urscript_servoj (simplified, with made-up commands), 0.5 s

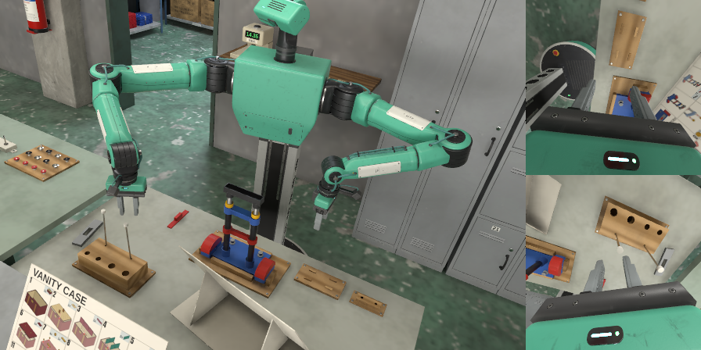R joints 92 53 -104 95 -90 78 23, 612 -330 269, -1 0 -100, 33 -95 0, 32. L joints 92 63 -113 135 75 -74 -28, 387 258 240, 0 -1 -100, 98 -21 0, 60. Torso joints 716. Base. Camera 1537 269 1141, -82 -16 -55, -26 96 10
right: servoj([1.6047, 0.9203, -1.8143, 1.6559, -1.5642, 1.3546, 0.4001])
right: rq_move(181)
left: servoj([1.6010, 1.0968, -1.9714, 2.3604, 1.3129, -1.2887, -0.4835])
left: rq_move(116)
set_torso([0.716])
set_base([0.000, 0.000, 0.0000])

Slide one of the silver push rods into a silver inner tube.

right: servoj([1.5775, 0.9210, -1.8137, 1.6174, -1.5663, 1.3324, 0.3852])
left: servoj([1.6019, 1.0959, -1.9707, 2.3598, 1.3143, -1.2895, -0.4836])
set_base([0.000, 0.000, 0.0001])
